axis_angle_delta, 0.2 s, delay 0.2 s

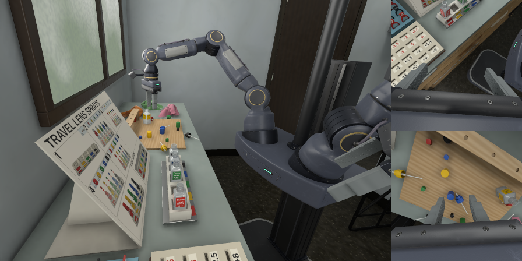R 503 -428 159, 0 1 -100, 30 -95 -1, 46. L 337 352 237, 29 -52 -81, -87 -48 0, 110. Base. Camera 678 508 410, -38 -85 -37, -92 39 6

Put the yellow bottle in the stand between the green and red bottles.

right position: 0.1 -11.8 0.9; rotation: -0.02 -0.03 1.00 9.4
left position: 0.0 0.0 0.0
base: 0.0 0.0 0.0
